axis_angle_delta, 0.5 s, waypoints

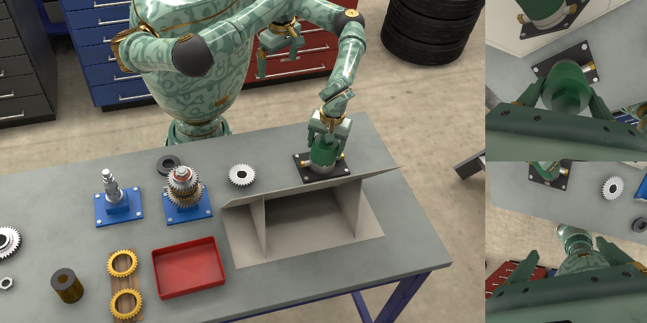R 345 51 274, 0 0 -100, 0 -100 0, 110. L 548 65 85, 1 0 -100, -91 -42 -1, 78. Base. Camera 1036 -706 1105, -46 42 -78, 66 75 1

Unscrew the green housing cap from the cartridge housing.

right position: 0.0 0.0 0.0
left position: 0.1 0.1 0.4; rotation: 0.00 0.01 1.00 59.2; gripper: 6.8
base: 0.0 0.0 0.0
